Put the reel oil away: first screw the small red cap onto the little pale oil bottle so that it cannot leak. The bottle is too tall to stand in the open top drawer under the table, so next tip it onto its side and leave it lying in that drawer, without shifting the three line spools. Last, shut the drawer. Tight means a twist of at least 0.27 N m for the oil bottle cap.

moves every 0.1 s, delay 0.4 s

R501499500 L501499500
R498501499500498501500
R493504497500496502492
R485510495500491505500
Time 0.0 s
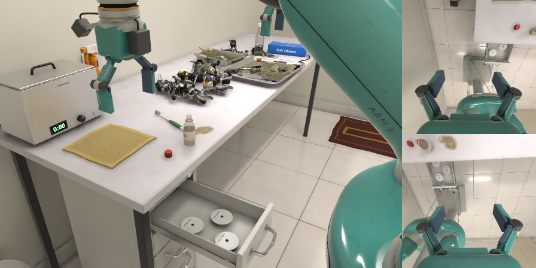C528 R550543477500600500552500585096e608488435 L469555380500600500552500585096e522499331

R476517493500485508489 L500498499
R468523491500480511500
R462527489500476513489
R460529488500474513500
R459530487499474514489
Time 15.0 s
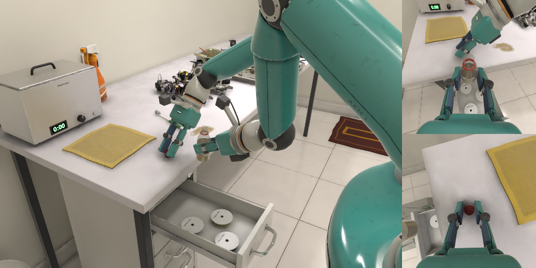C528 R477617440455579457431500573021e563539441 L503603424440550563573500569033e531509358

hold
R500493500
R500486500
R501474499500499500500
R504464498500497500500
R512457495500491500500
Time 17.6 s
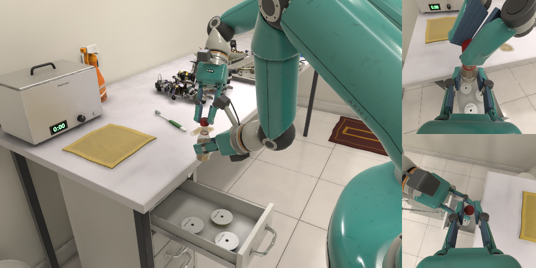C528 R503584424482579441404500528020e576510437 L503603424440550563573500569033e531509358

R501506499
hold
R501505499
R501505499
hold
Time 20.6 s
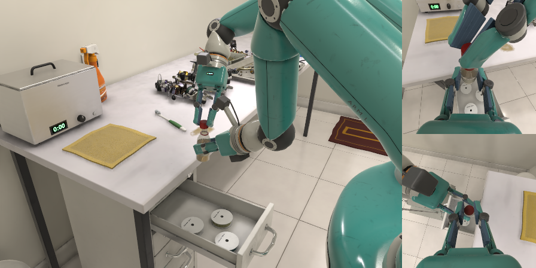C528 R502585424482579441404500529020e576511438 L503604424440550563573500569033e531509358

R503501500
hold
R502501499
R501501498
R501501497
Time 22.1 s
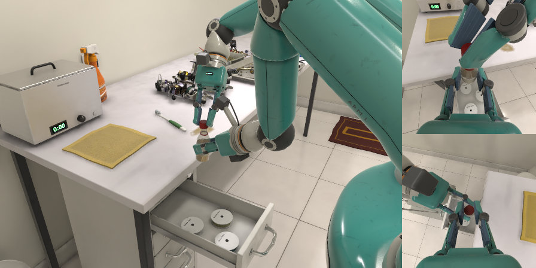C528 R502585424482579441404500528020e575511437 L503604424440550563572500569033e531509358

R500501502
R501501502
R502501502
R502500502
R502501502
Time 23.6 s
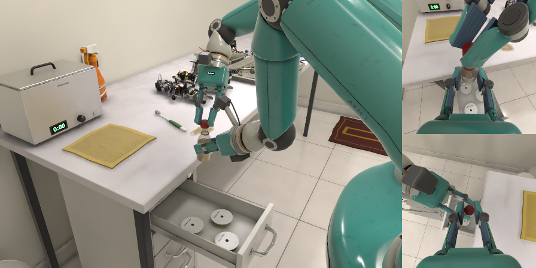C528 R503585424481578441404499529020e577510438 L504604424440550563573501569033e531509358

R500501496
R500501496
R499501497
R500500498
R501500499
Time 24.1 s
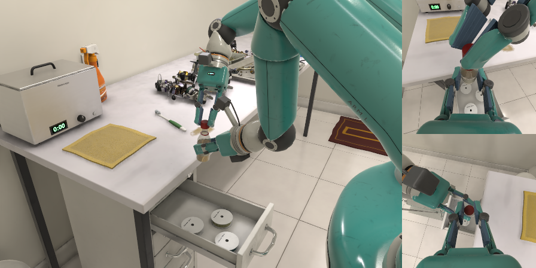C528 R503585424482579441404499529020e576510437 L503604424440550563572500569033e531509358

R501500499
R501501499
hold
R500500500
R500500500
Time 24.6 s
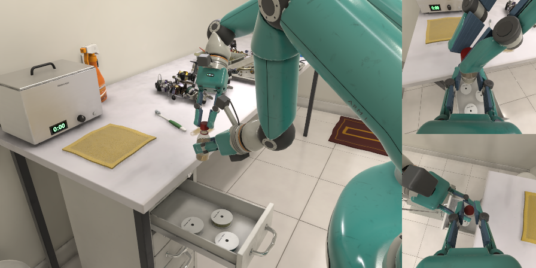C528 R503586423482579441404500528020e576511437 L503603424440549563572500569033e531509358

R500501500
hold
R501500499500500501500
R501500499501500500500
R501501499
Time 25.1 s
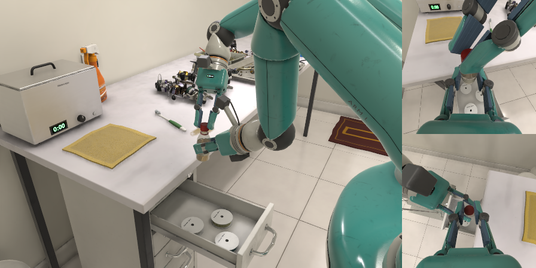C528 R503587424483579441404500528021e575511437 L503603424440550563572500569033e531509358

R501501499500500500500
R501502500500500501500
hold
hold
R500502499
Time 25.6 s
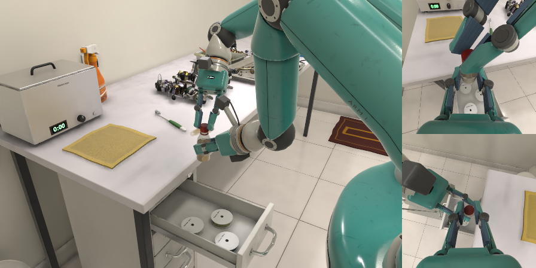C528 R503588424481579442404498528021e576511438 L503604424440550563572500569033e531509358

hold
R501501499500500501500
hold
R501499500500500500500 L501499500500500500500
R500499500
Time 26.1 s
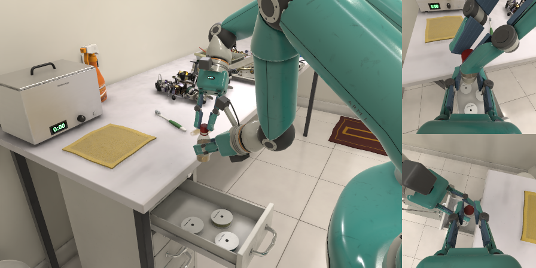C528 R503588424481579442404498528021e576511438 L503604424440550563572500569033e531509358

hold
hold
hold
R501499499500500500512
hold
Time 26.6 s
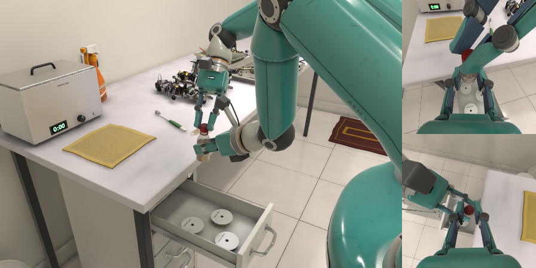C528 R503588424480579442404497528021e576511438 L503604424440550563572500569033e531509358

hold
hold
R500498500
hold
R500499499502500499500
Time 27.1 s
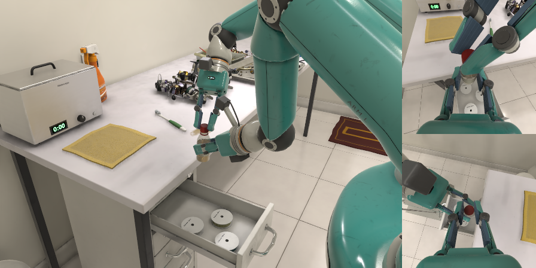C528 R503588424481579442404497528031e576511438 L503604424440550563573500569033e531509358

R500499499507499496500
R500500499513493494500
R501501499519480495500
R501502500524470497500
R501501501526465500500
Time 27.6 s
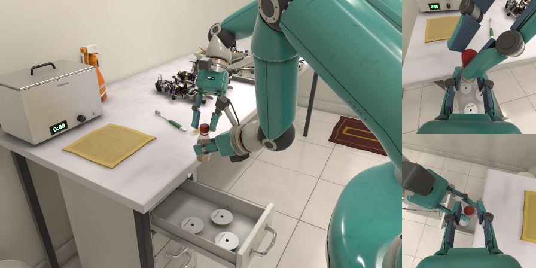C528 R503588424483582445404499528033e575510436 L503604424440550563572500569033e531509358

R501500500524463503500
R501499500521461506500
R500499501517459507500
R500499500509458506500
R501499500503460503500
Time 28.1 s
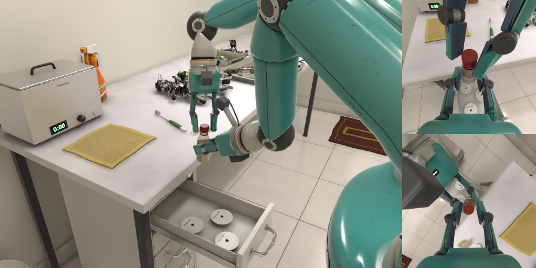C528 R503589424504597478402499480033e568510427 L503604424440550563572500569033e531509358

R501498500501470501500
R501499499500481500479
R500499499500491500500
hold
hold
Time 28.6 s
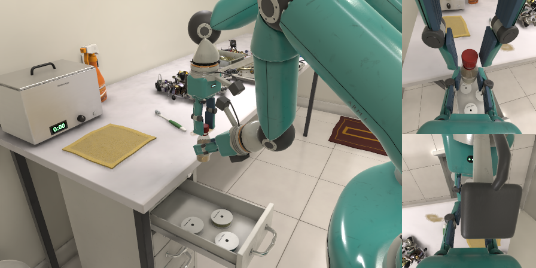C528 R503589424501600500442500418033e569505421 L503604424440550563573500569033e531509358

hold
hold
hold
hold
R501498499500506500500
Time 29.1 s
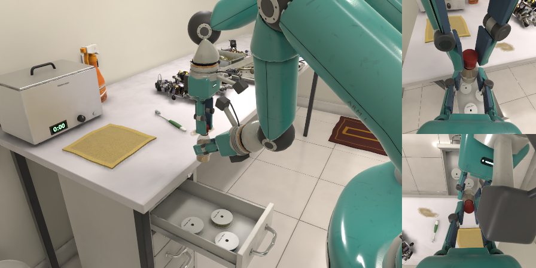C528 R503590424501600500453500412021e569505420 L503604424440550563572500569033e531509358

R501499499500518501500
R501499499500531500500
R500499500500542500500
R500499500500548500500
R501499499500550500500
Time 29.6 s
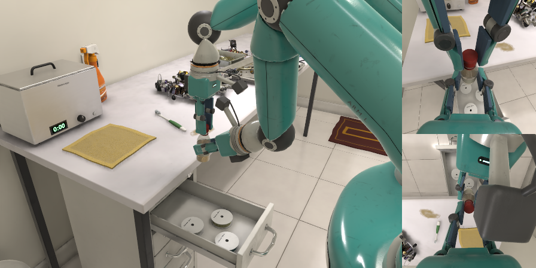C528 R503589424500600500442500418021e570505421 L503604424440550563572500569033e531509358

R501499499500551499500
R501499499500550498500
R501499499500550498500
R501499499500551499500
R501499499500551498500
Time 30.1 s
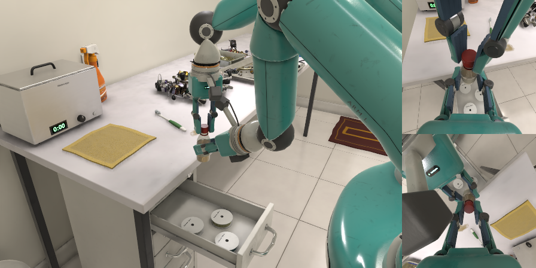C528 R503590424499600500400499493021e570504421 L503604424441550563573499569033e531509358

R501499499499550498500
R501499499499550499500 L500498500
R501499499499551499500
R501499499498551499500
R501499499498550499500
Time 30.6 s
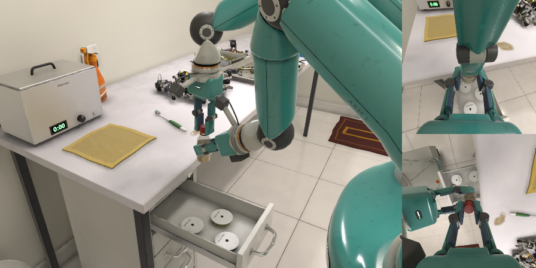C528 R502590424499600501437498578021e570504420 L503604424441551562572499569033e531509358

R501499499498550499500
R501499499499550499500
R501499499499551500500
R501499499499551500500
R501499499499550500500
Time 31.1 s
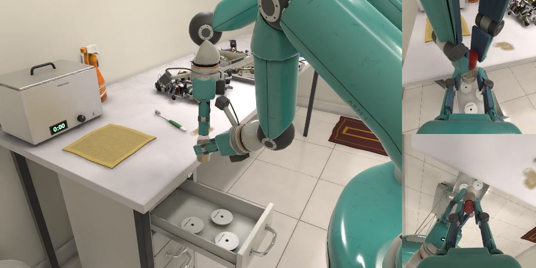C528 R503590424500600501518499598021e570504420 L503604424441551562572500569032e531509358

R501499499500550500500
R501499499500551499500
R501499499500551499500
R501499500500549499500
R501499500500546499500
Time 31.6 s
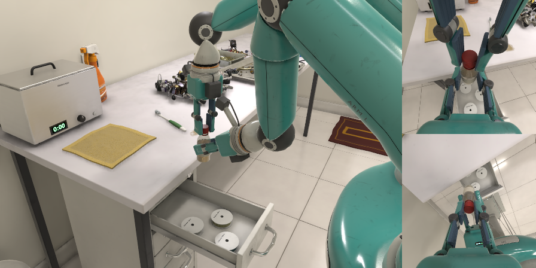C528 R503590424499600500591500542021e570505421 L503604424441550563572499569032e531509358

R501499499499543499500
R501498499499539499500
R501499498499534499500
R500498498499529499500
R500498498499524499500
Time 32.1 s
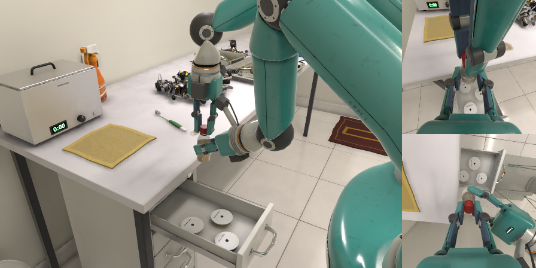C528 R503590424499600500585501448021e570504421 L503604424442551564573499568033e530509357

R500498498499518499500
R500499498499512499500
hold
R499498498499503499500
hold
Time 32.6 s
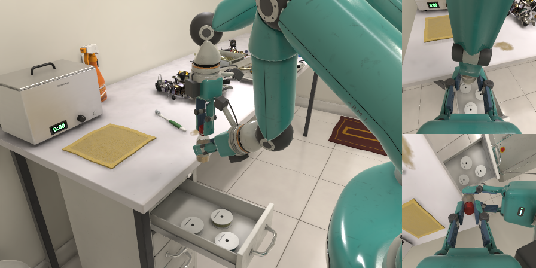C528 R503590425499600501554501416021e570504421 L503604423442551563573499568033e530509357

hold
R501499500500500500500
hold
hold
hold
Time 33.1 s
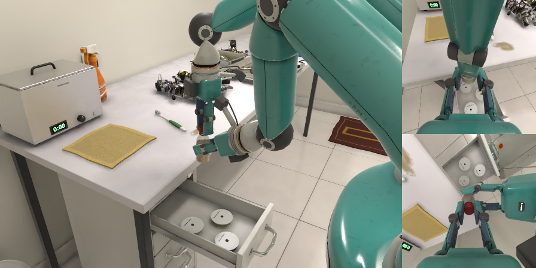C528 R503590424500600501547501412021e570505421 L503604423441551563573499568033e530509357

hold
R501499500500500500500
hold
hold
hold
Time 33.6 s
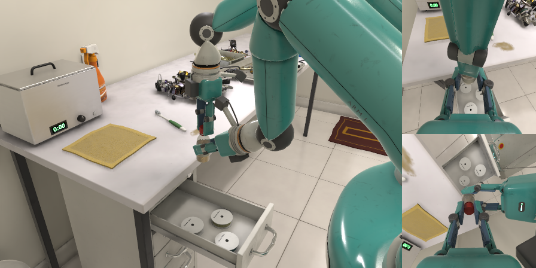C528 R503590425500600501547501412020e570504421 L503604424441551563573500568033e530509358

R500499500500500500500
hold
hold
hold
hold
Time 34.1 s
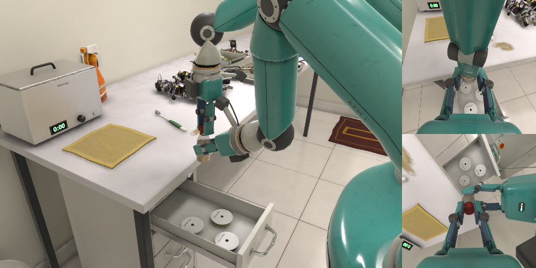C528 R503590425499600502548502412020e570504421 L503604424441551563573500569033e531509358

R501499499500500500512
hold
hold
hold
hold
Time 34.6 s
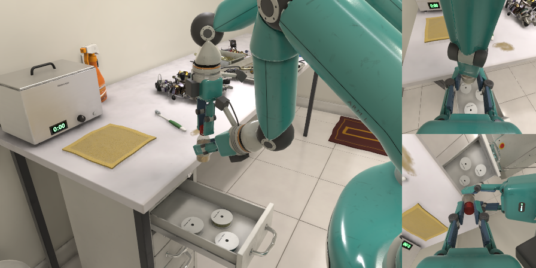C528 R503590425499600502548502412020e570504421 L503604424441550563573500569033e531509358

hold
R500498499498499502500
R499498499495497505500
R499498499491492512500
R501498499486486520500
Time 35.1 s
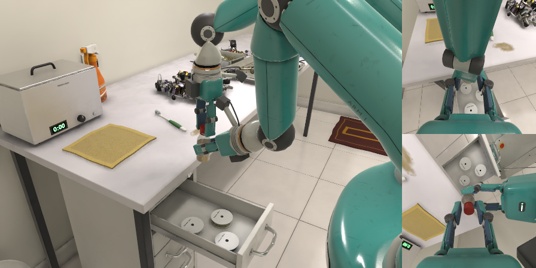C528 R503590425499600501548502412033e570504421 L503604424440550563573500569032e531509358

R503498500484484522500
R502498502484486520500
R501499502484487518500
R501500502484487517500
R501500502481486517500
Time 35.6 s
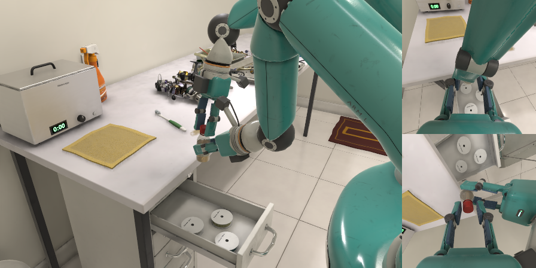C528 R503590424479596483561499421033e577500426 L503604424440550563573500569032e531509358

R501500501477484519500
R500499501477487518500
R500499501482492513500
R500499499489496508479
R501499499495499504500
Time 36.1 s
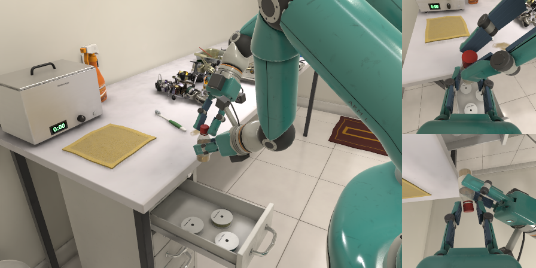C528 R504591425459573445579499439033e584504439 L503604424440550563573500569032e531509358

R501499499
hold
hold
hold
hold
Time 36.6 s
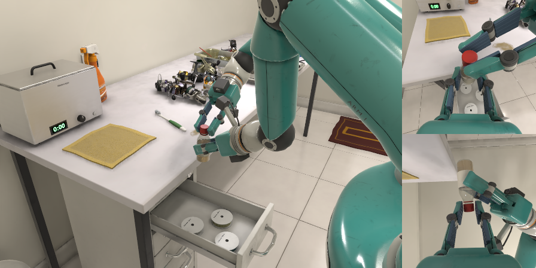C528 R504591426455550426585500448022e582516448 L503604424440550563573500569032e531509358

hold
L500498500500500501524
hold
hold
hold
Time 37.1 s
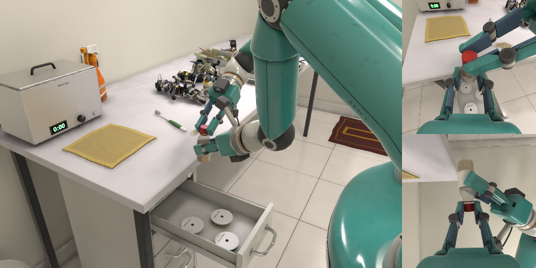C528 R503591426455550426585501448021e582516448 L503604424440550563572500569032e531509358

hold
hold
R499498502 L504496496
R496498506 L511491489
R497500506502497497500 L516483478500499499500
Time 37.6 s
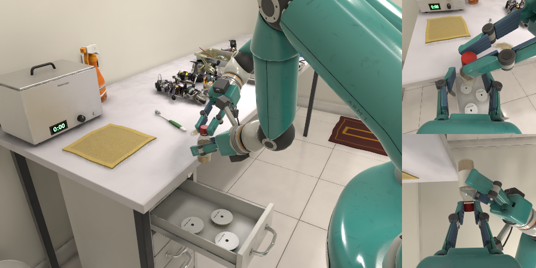C528 R504591425455550426585500448020e582516448 L503604424440550563572501569057e531509358

R503504503506491492500 L518475465499497498500
R513508496513485487500 L506473457498494497504
R526512490521479482500 L486478454496490495500
R534516485527476480500 L469483455495486494507
R537517484531476482500 L460486456495485493500
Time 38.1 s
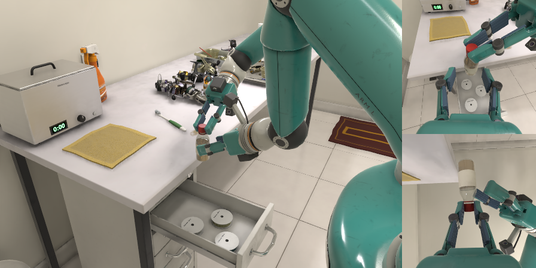C528 R503592428460554426587498451020e580518448 L508599417440551562572500570057e533504356

R535517487535476487500 L461489462495486493509
R530519490537476491500 L469491469495488495500
R523521494537476495500 L478493478497491496500
R516524497536474500500 L486494486498494498500
R510525500531472505500 L492496492499497499500
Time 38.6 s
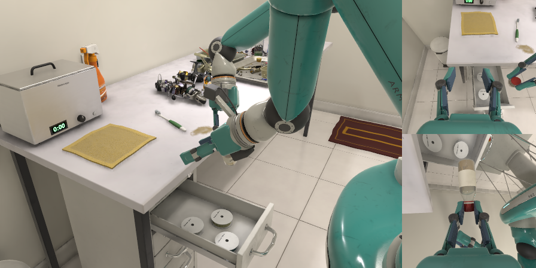C528 R518600422508588454597483485020e574513437 L496589393434561544555499584060e533491334

R504526502525471509500
R500526504519470510500
R498526504512469510500
R497526504505469509500
R495529507500468508500
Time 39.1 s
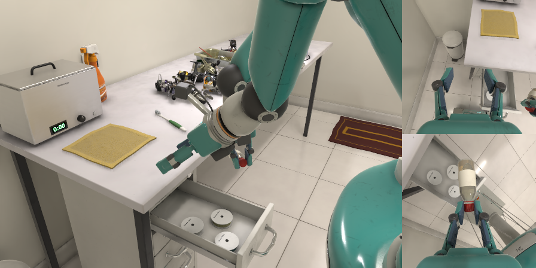C528 R527615421510596528595483525020e567505417 L487587384434567534545500589066e532488324

R491532512496468507500
R486535521495473506500
R480538531496480505500
R476539536498489504500
R475539538501496503500
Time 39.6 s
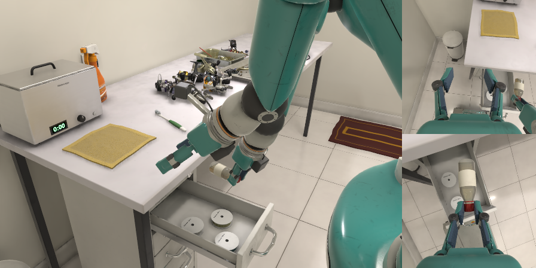C528 R524632425474592531567494574020e565513424 L487587384433567533545500589066e532488324

R478544531502499503500
R481551521
R480547516502500501500
R478537516502500501500
R481525513
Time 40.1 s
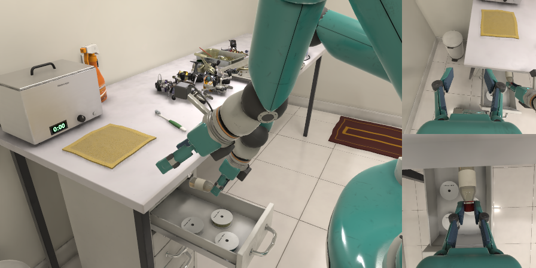C528 R511655442463590522552500586020e562537439 L487587384433567533545500589066e532488324

R487514509501500502500
R491508507501500503500
R494506504501500503500
R497505502
R499503501501500501500
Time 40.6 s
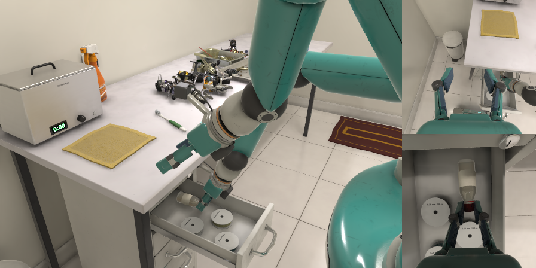C528 R501674449462589524552499586020e559559439 L487587384433567533545500589066e532488324

R500500501501500501500
hold
hold
hold
R500498499500500500512
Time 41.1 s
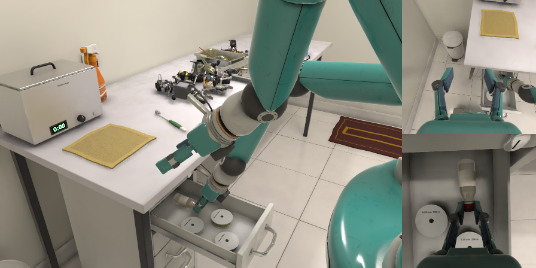C528 R500677450459588525551500586020e559563438 L487587384433567533545500589066e532488324

hold
hold
hold
R500499500
hold
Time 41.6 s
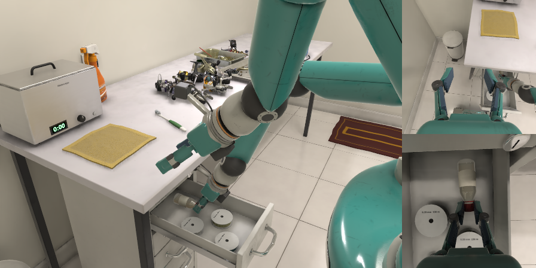C528 R500677450459588525552500586021e559563438 L487587384433567533545500589066e532488324

R502497499
R505493497
R509487494
R516480489499500498500
R524471483
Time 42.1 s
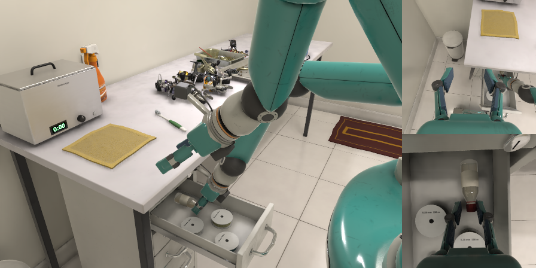C528 R500677450459588525552500586033e559563438 L487587384433567533545500589066e532488324

R532463475498500497500
R537461468498500496467
R539462464497500495500
R541469460496501493500
R545479458494501490500
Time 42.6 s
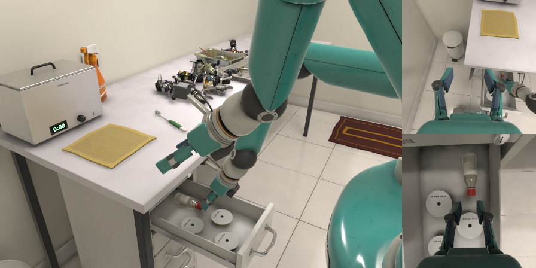C528 R509666444461589524551500586033e560551440 L487587384433567533545500589066e532488324

R549489457492500486500
R551497457490500483500
R547508460490500483500
R535526469491500486500
R520535481493500490500
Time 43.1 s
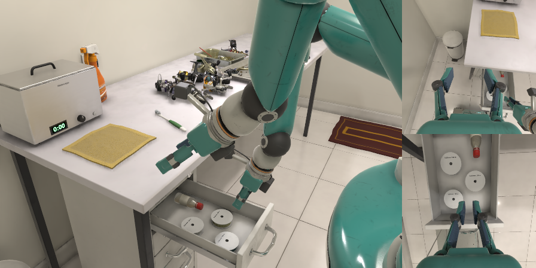C528 R534650421476596515552500586003e562526433 L487587384433567533545500589066e532488324

R502528496
R492515505
R494505504
R498500501
hold
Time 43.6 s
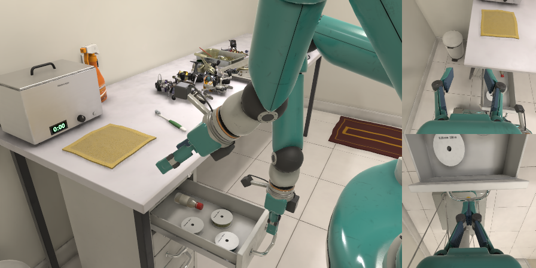C528 R549661408497600502552500586000e558533430 L487587384433567533545500589066e532488324

R500498500
R499498501
R495499503501500502500
R488499507503501504500
R480500513505502507500
R470500519508502510500
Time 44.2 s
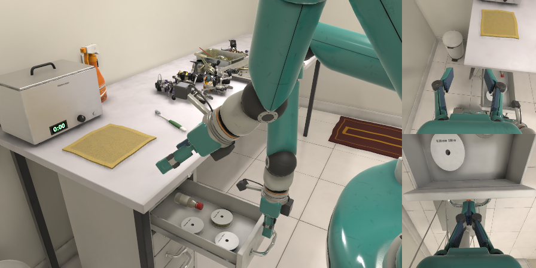C528 R547664410497600502552500586000e557538431 L487587384433567533545500589066e532488324

R461501525510503512500
R456501528510503514500
R455500529511503514500
R456500528511504514500
R457500527510503515500
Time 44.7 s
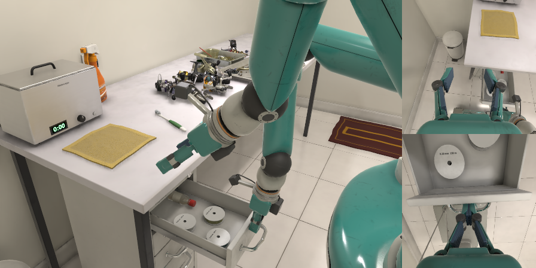C528 R537664416485598511554499584000e557539431 L487587384433567533545500589066e532488324

R457500528510503515500
R457499528511503514500
R458499527511503514500
R459499526510503514500
R462499524509503513500
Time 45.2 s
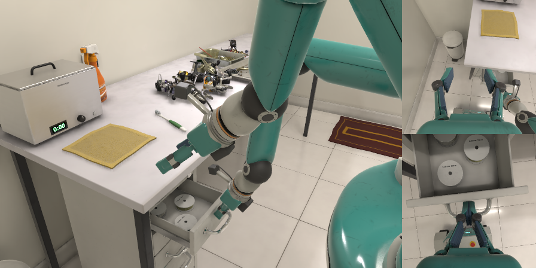C528 R512666431461587531559498580000e555547430 L487587384433567533545500589066e532488324

R468498521508502511500
R477498515506502508500
R486498510504501505500
R491499505502500503500
R495500502500500501500
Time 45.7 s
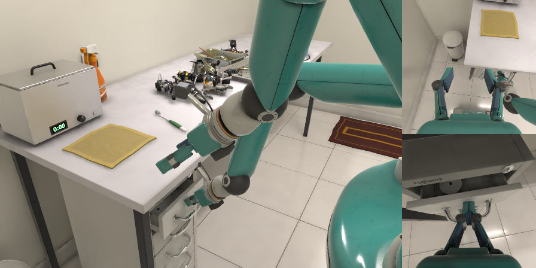C528 R490666445444567549565499576000e553561428 L487587384433567533545500589066e532488324

R497500501
hold
hold
R507497495
R514495489
